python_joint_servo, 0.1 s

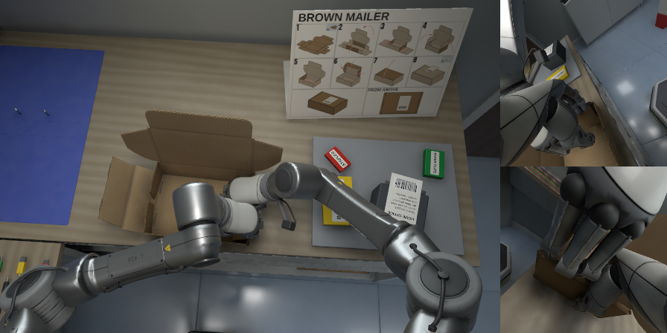R joints 62 41 -91 68 -52 38 102, 615 -89 894, 0 0 -100, 4 100 0, 38, tips 14 21 134, 25 74 135, 6 75 134, -11 72 131. L joints 43 14 -53 100 48 -85 -11, 540 -69 958, 2 24 -97, -11 97 23, 45, tips 13 -18 134, 24 -78 135, 7 -79 134, -11 -85 131. Torso joints 873. Base. Camera 378 -117 1882, 33 2 -94, 6 -100 0
right.servo_j([1.076, 0.717, -1.589, 1.180, -0.901, 0.666, 1.786])
right.gripper.move(0.038)
right.move_thumb(0.014, 0.021, 0.134)
right.move_index(0.025, 0.074, 0.135)
right.move_middle(0.006, 0.075, 0.134)
right.move_ring(-0.011, 0.072, 0.131)
left.servo_j([0.756, 0.240, -0.919, 1.754, 0.830, -1.489, -0.199])
left.gripper.move(0.045)
left.move_thumb(0.013, -0.018, 0.134)
left.move_index(0.024, -0.078, 0.135)
left.move_middle(0.007, -0.079, 0.134)
left.move_ring(-0.011, -0.085, 0.131)
torso.move(0.873)
base.move(0.000, 0.000, 0.000)

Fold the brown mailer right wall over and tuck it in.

right.servo_j([1.077, 0.715, -1.589, 1.177, -0.900, 0.668, 1.786])
right.gripper.move(0.023)
right.move_thumb(0.015, 0.027, 0.133)
right.move_middle(0.006, 0.075, 0.135)
right.move_ring(-0.011, 0.071, 0.131)
left.servo_j([0.757, 0.236, -0.930, 1.734, 0.828, -1.492, -0.201])
left.gripper.move(0.054)
left.move_index(0.025, -0.089, 0.136)
left.move_middle(0.007, -0.087, 0.137)
